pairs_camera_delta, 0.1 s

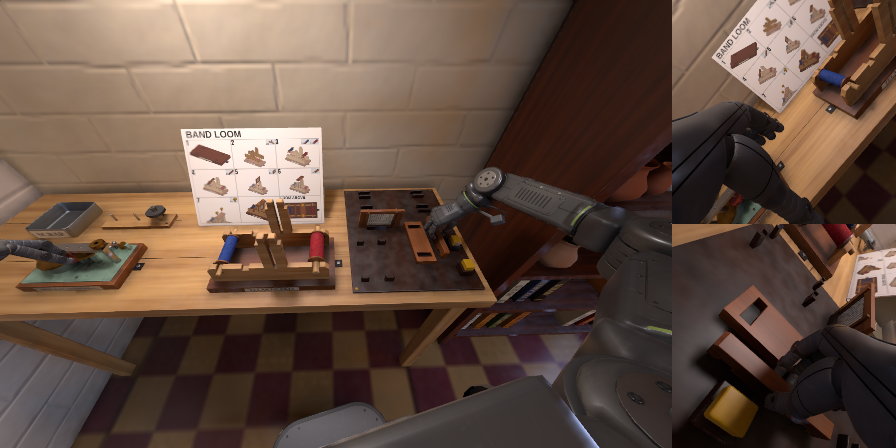R 312 32 685, 11 63 77, -99 9 6, 12, tips 12 28 105, 19 52 103, 3 52 102, -9 34 56, -18 33 50. L -454 93 332, 0 70 72, -18 70 -69, 81, tips 13 10 103, 18 -89 104, 3 -90 105, -11 -90 102, -24 -88 86. Base. Head -14 46. Camera 541, 0 -70 -72

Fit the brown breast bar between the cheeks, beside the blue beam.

R: position x=+0 y=-2 z=-3 grip=-12 thumb thumb_x=+0 thumb_y=+11 thumb_z=-3 index index_x=+0 index_y=-4 index_z=-1 middle middle_x=+0 middle_y=-4 middle_z=-2 ring ring_x=+0 ring_y=+0 ring_z=+0 little little_x=+1 little_y=+0 little_z=+0 | L: rotation rx=+0.0 ry=+0.0 rz=+0.0 | base forward=+0 left=+0 turn_left=+0.0
